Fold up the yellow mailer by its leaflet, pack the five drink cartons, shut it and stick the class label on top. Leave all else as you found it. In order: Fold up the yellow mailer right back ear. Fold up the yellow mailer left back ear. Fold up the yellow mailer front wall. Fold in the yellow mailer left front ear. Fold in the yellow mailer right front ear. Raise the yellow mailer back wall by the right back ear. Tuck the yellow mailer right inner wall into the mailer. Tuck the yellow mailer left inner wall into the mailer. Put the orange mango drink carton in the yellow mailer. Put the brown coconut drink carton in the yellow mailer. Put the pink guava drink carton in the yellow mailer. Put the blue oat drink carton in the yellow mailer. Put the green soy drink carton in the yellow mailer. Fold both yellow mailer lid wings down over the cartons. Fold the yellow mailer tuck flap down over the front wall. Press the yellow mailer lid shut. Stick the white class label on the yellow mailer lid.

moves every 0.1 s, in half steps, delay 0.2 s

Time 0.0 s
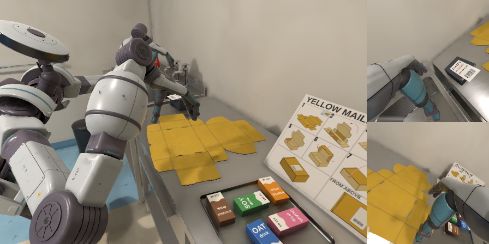C527 R487582419500600500597500526119t521486652i530630654m506630655e435597326 L458576590500600499404500474119t521513652i530370654m506370654e366606620

hold
R500496500 L500496500
R500486500e496482496 L500486500e502490498
R500474500e491464493 L498474498e502478496
R498462498e489454493 L498462498e500466496
R496454498e494450496 L498454500e500458496
R498444500e496446498 L500444500e504452496
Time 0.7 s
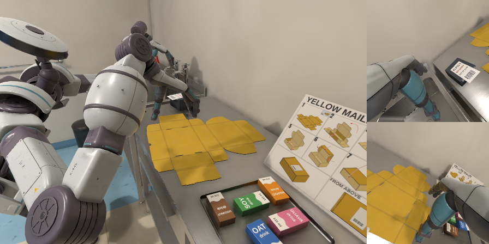C527 R487576419500600500597500526119t521486652i530630654m506630655e434591325 L458571590500600499404500474119t521513652i530370654m506370654e367602620

R500444500500500498500e498446500 L500444500e506452496
R500454500e496454498 L500454500500500498500e502460496
R500460500e496460498 L500460500e498464496
R500460500e494458498 L500458500e498460496
R500456500e494454498 L500456500e498456496
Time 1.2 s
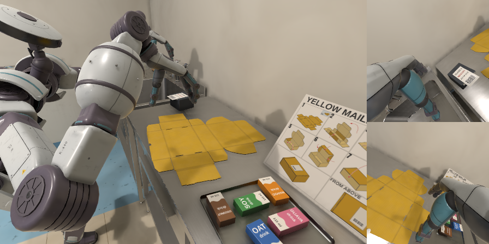C527 R486563419501600500597499526119t521486652i530630654m506630655e433578325 L458557590501600499403500474119t521513652i530370654m506370654e368590618

R500452500e494450498 L500452500e500454496
R500452500e494450498 L500452500e500454496
R500454500e492452497 L500456500e498454496
R500456500e492452497 L500456500e496454496
R500454500e492450497 L498454500e496452496
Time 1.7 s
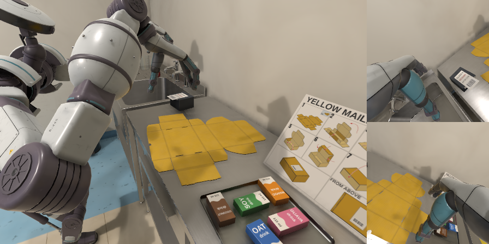C527 R486550419501600500597499526119t521486652i530630654m506630655e432564325 L458545590501600499404500474119t521513652i530370654m506370654e367578617

R500456500e492452497 L498456500e494456496
R500458500e490452497 L500460500e494458494
R500460500e488452495 L500460500e494456494
R500466500e486454495 L502466500e492458495
R502478500e483458493 L502478502e488466495
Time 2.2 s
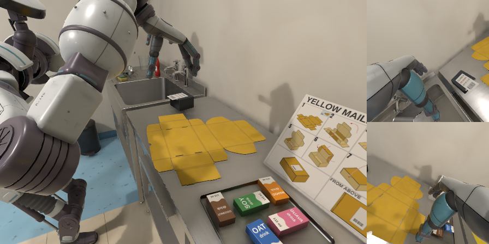C527 R486538419501600500597500526119t521486652i530630654m506630655e430551325 L458532590501600499403500474119t521513652i530370654m506370654e366565616

R502490502e486472495 L502492502500500502500e490482495
R502502502500500502500 L502502502e498496496
L502504500
hold
hold
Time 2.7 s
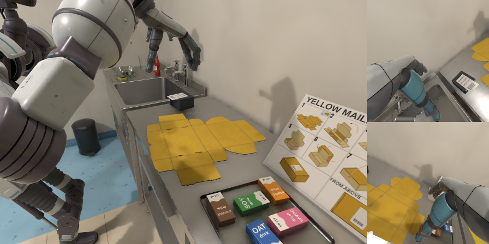C527 R487537419499600500597501526119t521486652i530630654m506630655e427546324 L458531590499600499403499474119t521513652i530370654m506370654e364562615

hold
hold
B498497501
B495493502
B492489503
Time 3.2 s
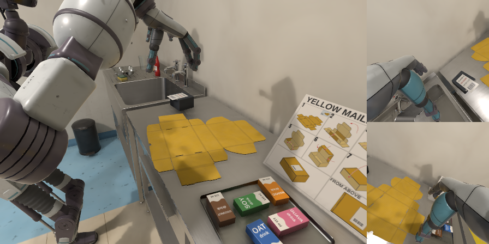C527 R487536419500600500597500526119t521486652i530630654m506630655e427546323 L458531590500600499404499474119t521513652i530370654m506370654e364561615

B490485504
B487481505
B484478507
B482475508
B481472508
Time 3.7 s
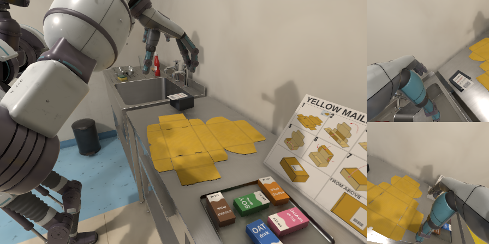C527 R484536411500600500596501528119t521486652i530630654m506630655e426546316 L451531581500600499404499472119t521513652i530370654m506370654e358561605

B479469508
B477466509
B475464510
B474463511
B474462511
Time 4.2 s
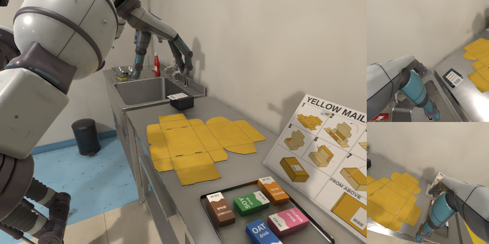C527 R479536398500600500595501531119t521486652i530630654m506630655e424546300 L441531567500600499405499469119t521513652i530370654m506370654e346561587

B474461511
B473461511
B473461512
B473462511
B474463511
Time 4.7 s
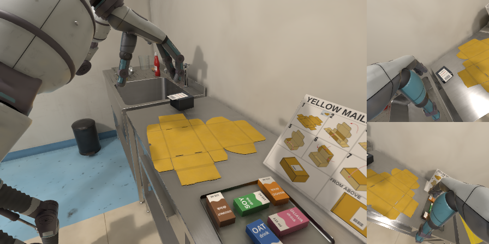C527 R473536381500600500594501535119t521486652i530630654m506630655e423546281 L428531548500600499406499465119t521513652i530370654m506370654e332561564

B475464510
B477465510
B478468509
B480471509
B481474508
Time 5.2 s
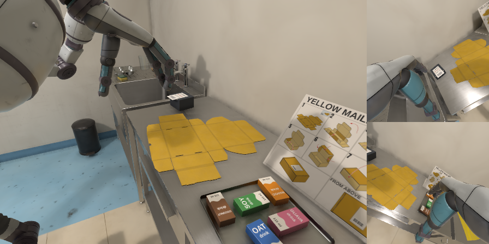C527 R468536365500600500592500538119t521486652i530630654m506630655e422546263 L417530530500600499408500461119t521513652i530370654m506370654e321561543

B483476507
B486480505
B489484504
B492487504
B494491503
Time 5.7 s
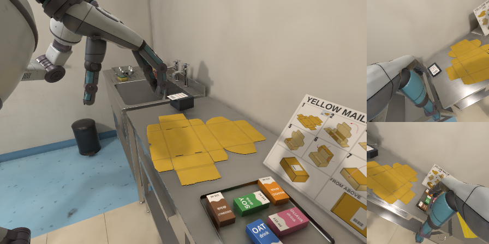C527 R465536355500600500591500541119t521486652i530630654m506630655e421546252 L410530519500600499409500459119t521513652i530370654m506370654e314561530

B497496501
hold
hold
hold
hold
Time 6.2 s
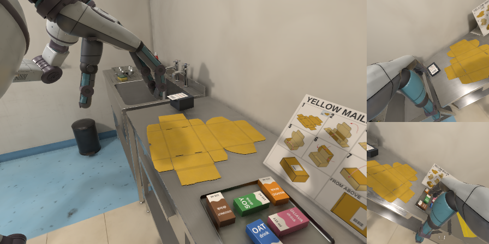C527 R465536353500600500591500541119t521486652i530630654m506630655e421546250 L409530517500600499409500459119t521513652i530370654m506370654e313561527

hold
hold
hold
hold
hold
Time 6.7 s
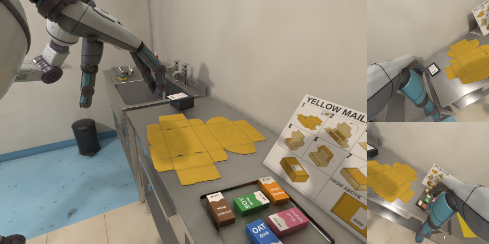C527 R465536353500600500591500541119t521486652i530630654m506630655e421546250 L409530517500600499409500459119t521513652i530370654m506370654e313561527

hold
R498502502502500502500
R497504508502498504500
R495508514504498506500
R491510519509496507500e498502498
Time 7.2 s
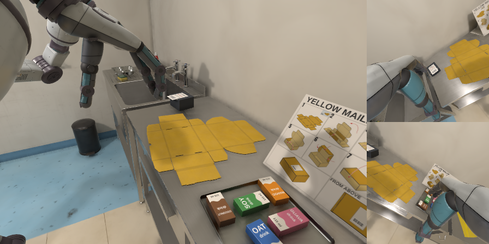C527 R464536354498600501591501541119t521486652i530630654m506630655e422546250 L409530517500600499409500459119t521513652i530370654m506370654e313561527

R490512525511496509500e495498492
R486514527513496513500e495498492
R482516533515496515500e498502496
R479518538517496519500e498506498
R475518544520494523500e498506498
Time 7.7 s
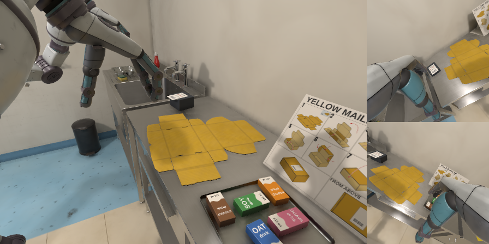C527 R461540361488599510589506545119t521486652i530630654m506630655e421546249 L409530517500600499409500459119t521513652i530370654m506370654e313561527

R473516546524496526500e496504496
R469516548526498528500e496506496
R465512551528498532500e496506496
R464508553529498536500e496508494
R464502553531502542500e493508492
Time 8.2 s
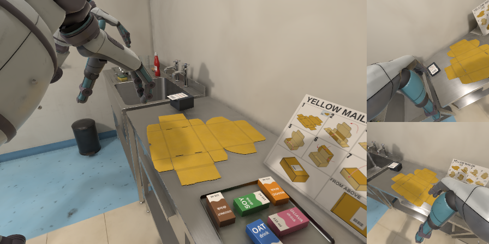C527 R452544375464589529585517551119t521486652i530630654m506630655e421548249 L409531517500600499409499459119t521513652i530370654m506370654e313561527

R464496553533504546500e494508494
R468490552534506550500e493508492
R473482550534510554500e493510492
R481476547534514558500e493510492
R491470545534516562500e493510492
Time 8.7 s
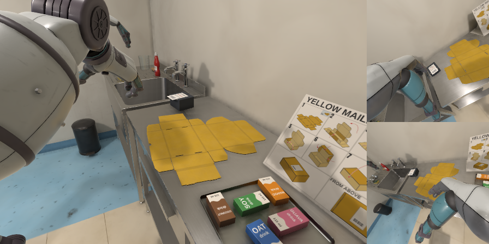C527 R441540390435555552575537555119t521486652i530630654m506630655e420549248 L409530517500600499409500459119t521513652i530370654m506370654e313561527

R505466540535518568500e494508494
R520464535533522572500e491510493
R538468527531526574500e491512493
R552474522529528576500e491512493
R562486522530530580500e494514494
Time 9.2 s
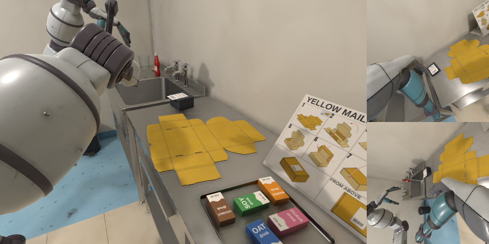C527 R445528402434486574552563558119t521486652i530630654m506630655e419552247 L409531517500600499409500459119t521513652i530370654m506370654e313561527

R560504526527530578500e496514498
R548530533523528575500e498516502
R533550540519526571500e503516508
R525570542513528571500e505518512
R531574540507530576500e509514517
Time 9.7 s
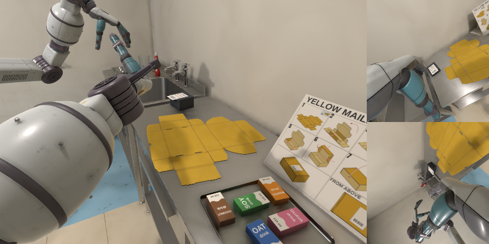C527 R460532411480439577518575564119t521486652i530630654m506630655e419556248 L409531517500600499409499459119t521513652i530370654m506370654e313561527

R549562535506532584500
R568550527508534594500
R577536519513534597500
R575530513515532595500
R567528507516532593500e524482534
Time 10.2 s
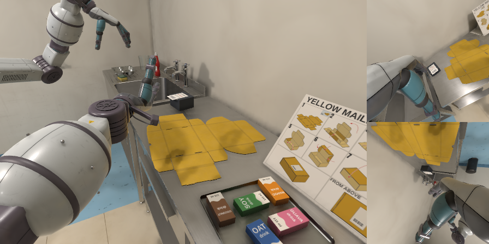C527 R477545418545443568482569570119t521486652i530630654m506630655e423558255 L409530517500600499409500459119t521513652i530370654m506370654e313561527

R555532506518534589500e524480534
R546536503520534587500e524480534
R538540499520534583500e522480533
R532538494519534579500e520478531
R524530492521536575500e520476529
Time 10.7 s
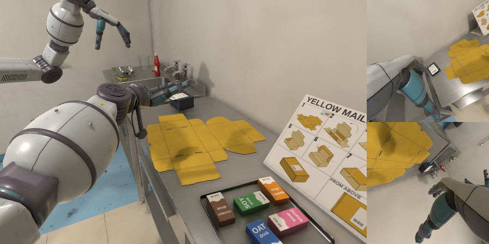C527 R494556417591492540464529588119t521486652i530630654m506630654e429554263 L409531517500600499409499459119t521513652i530370654m506370654e313561527

R517530491521536573500e518478527
R511524491521538569500e516478527
R507518489521538565500e514478525
R499520490520538563500e514478525
R493516492520538559500e514478525
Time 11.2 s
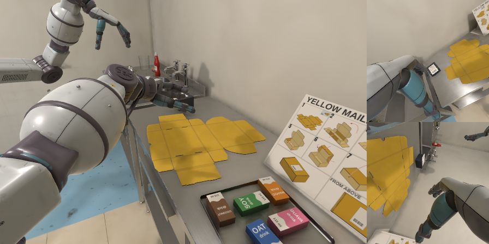C527 R498566414587548513490493599119t521486652i530630654m506630654e433549271 L409530517500600499409500459119t521513652i530370654m506370654e313561527

R489512493518540555500e514478525
R485508493516540551500e512478523
R482508495513538547500e512480525
R482502495513536543500e510478521
R480504495511536541500e510482521
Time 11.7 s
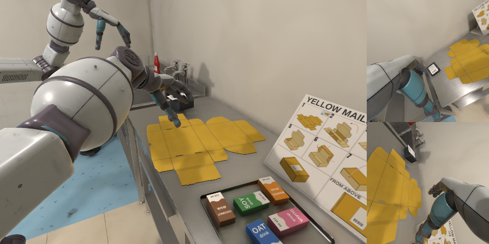C527 R494571411555584498532482593119t521486652i530630654m506630654e436543277 L409530517500600499409500459119t521513652i530370654m506370654e313561527

R480496495511536537500e507480520
R480498495508534535500e507482518
R481494491506534532500e505482514
R483496489504532528500e505486514
R489492485504530524500e503486508
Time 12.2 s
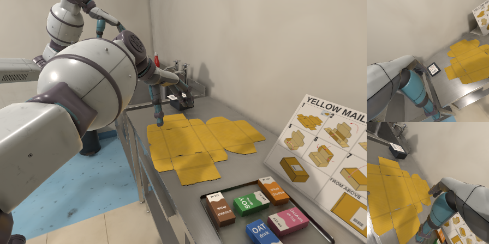C527 R487572409521598494565491575119t521486652i530630654m506630654e438539281 L409531517500600499409499459119t521513652i530370654m506370654e313561527

R494496478500530522500
R502492474499530518500
R504494472497528514500
R508496469495524510500
R510496471497518508500
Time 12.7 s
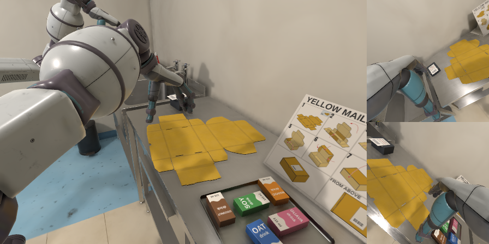C527 R485570403500600492584504554119t521486652i530630654m506630654e438536282 L409531517500600499409500459119t521513652i530370654m506370654e313561527

R508498473496514506500
R507500479496512502500
R505500486496508502500
R503500492498504502500e500506500
hold
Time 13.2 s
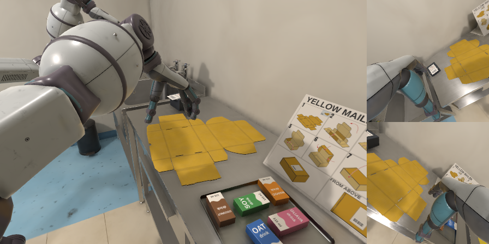C527 R486570397494599490590510542119t521486652i530630654m506630654e438535281 L409530517500600499409500459119t521513652i530370654m506370654e313561527

hold
hold
hold
R500524500t500501500i500499500m500499500 L534542492502506502500t500499500i500501500m500501500e481488509
R500550500t500504501i500496501m500495500 L565584485502514504500t500496501i500504501m500504500e477488510
R502566500500502500500t500507501i500493501m500492500 L579604484502516506500t500493501i500507501m500508500e500512498
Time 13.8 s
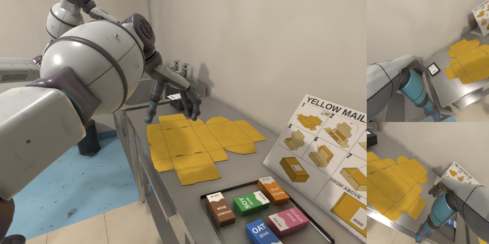C527 R487570396493599490590510542119t521486652i530630654m506630654e438537281 L410531517500600499409500459119t521514652i530370654m506370654e311560528

R504560500t500508501i500493501m500490500 L583600482500516504500t500492501i500507501m500510500e525530484
R504564500t500507500i500495500m500495500 L583602480502518504500t500493500i500505500m500505500
R504558502t500505500i500496500m500495500 L579600482502516504500t500495500i500504500m500505500
R506560504t500503501i500499500m500499500 L577602481502516504500t500497501i500501500m500501500
R512558505t500511501i500493501m500495500 L579602481502516504500t500489501i500506501m500505500
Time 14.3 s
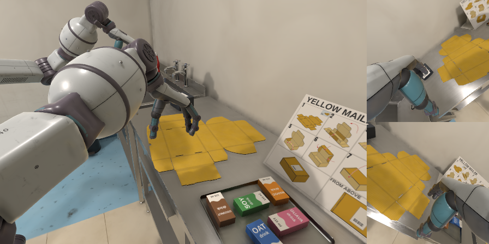C527 R487586396493599489591511541103t522497653i530620655m506620654e437544280 L431557512494600502404495473103t522503653i530380655m506380654e317567524

R519558507t499500500i500499500m500499500 L581602482504516504500t499500500i500501500m500501500
R521558509t500498499e503518512 L581602482504516502500t500502499e550544462
R523556510 L577604485502516502500e547546461
R525552510500500498500 L573608489502512502500e543540461
R525552510 L568608495502508500500
